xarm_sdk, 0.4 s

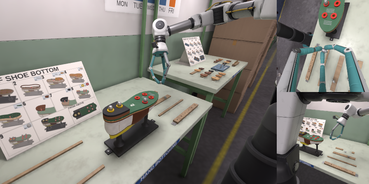R 441 -175 200, -30 44 -84, 76 -42 -49, 10, tips 0 -9 198, 12 5 199, -12 5 199. Base. Camera 242 495 482, 39 -80 -45, -89 -46 5
arm.set_servo_cartesian([440.6, -175.1, 200.0, -149.6, -12.0, 54.0])
arm.set_gripper_position(51)
arm.move_thumb(0.0, -8.7, 198.4)
arm.move_index(11.9, 4.9, 199.2)
arm.move_middle(-12.3, 5.1, 199.3)
base.move(0.0, 0.0, 0.0)

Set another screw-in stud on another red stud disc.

arm.set_servo_cartesian([463.3, -72.2, 236.4, -126.6, -6.8, 38.7])
arm.set_gripper_position(0)
arm.move_thumb(0.0, -6.7, 197.9)
arm.move_index(3.7, 2.8, 196.4)
arm.move_middle(-4.4, 2.9, 197.2)
base.move(0.1, 0.0, 0.0)
